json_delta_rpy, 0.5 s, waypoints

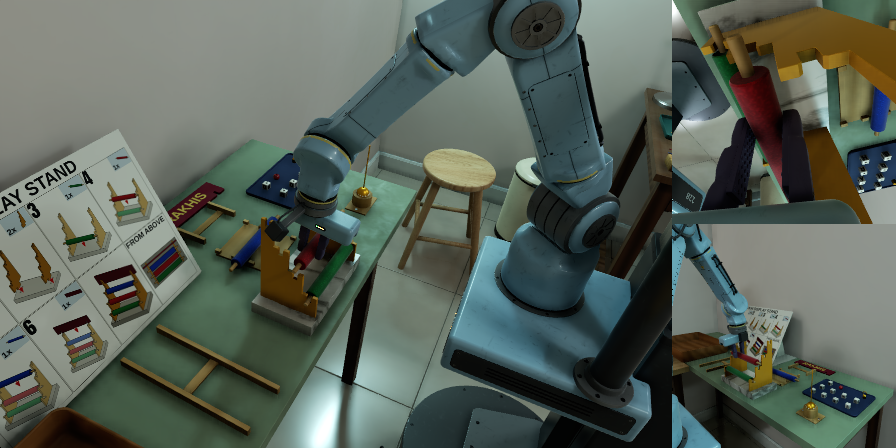R 456 206 131, 12 0 -99, 99 -1 12, 22. Base. Camera 174 840 711, 27 -75 -61, -91 -41 9

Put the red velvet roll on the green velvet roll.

{"arm": {"position": {"x": 3.3, "y": 0.8, "z": -14.2}, "rotation": {"roll": 0.0, "pitch": 0.0, "yaw": -0.5}, "grip": 0.00}, "base": {"forward": -0.2, "left": 0.0, "turn_left": 0.0}}
